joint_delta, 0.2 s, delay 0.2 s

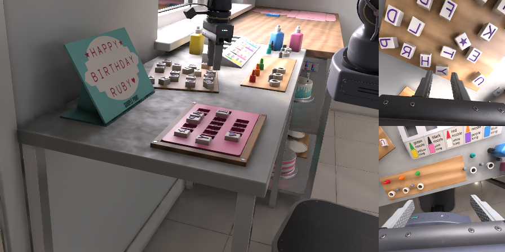R joints -27 13 4 105 -19 73 38, 365 -96 270, 0 0 -100, 0 -100 0, 110. L joints -13 43 -16 100 -15 38 59, 479 195 42, 0 0 -100, 73 -69 0, 35. Torso joints 491. Camera 16 1236 322, 42 -82 -39, -88 -48 6

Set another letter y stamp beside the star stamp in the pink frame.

L507519499501500479500500
